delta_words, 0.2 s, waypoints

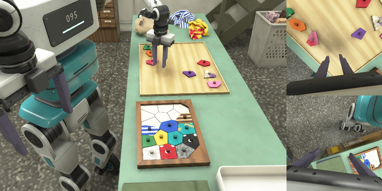R -229 376 347, 0 100 0, 46 0 89, 128. L 73 608 990, 0 100 -1, 85 0 -53, 42. Base. Camera 687, -1 64 77, 100 2 0

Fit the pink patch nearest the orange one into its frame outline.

R right 0 tipaway 0 L left 16 down 2 away 62 cw 3 B500500500
